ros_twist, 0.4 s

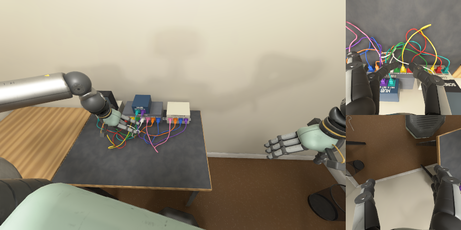R 424 -330 276, 0 0 -100, 0 100 0, 126, tips 0 -75 145, 23 74 147, 0 74 147, -23 74 147. L 451 391 157, 23 2 -97, -14 99 -2, 21, tips 0 20 145, 23 -96 135, 0 -19 146, -23 -99 133. Base. Camera 130 21 701, 64 17 -75, 25 -97 0

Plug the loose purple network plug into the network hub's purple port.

right_twist: {linear: {x: -0.001, y: 0.001, z: 0.000}, angular: {x: 0.00, y: 0.00, z: 0.00}}
right_gripper: {position: 0.126}
right_thumb: {thumb_x: 0.000, thumb_y: 0.000, thumb_z: 0.000}
right_index: {index_x: 0.000, index_y: 0.000, index_z: 0.000}
right_middle: {middle_x: 0.000, middle_y: 0.000, middle_z: 0.000}
right_ring: {ring_x: 0.000, ring_y: 0.000, ring_z: 0.000}
left_twist: {linear: {x: -0.193, y: 0.174, z: 0.011}, angular: {x: -0.01, y: 0.01, z: 0.00}}
left_gripper: {position: 0.021}
left_thumb: {thumb_x: 0.000, thumb_y: 0.000, thumb_z: 0.000}
left_index: {index_x: 0.000, index_y: -0.006, index_z: -0.004}
left_middle: {middle_x: 0.000, middle_y: 0.000, middle_z: 0.000}
left_ring: {ring_x: 0.000, ring_y: -0.006, ring_z: -0.006}
cmd_vel: {linear: {x: 0.000, y: 0.000}, angular: {z: 0.000}}
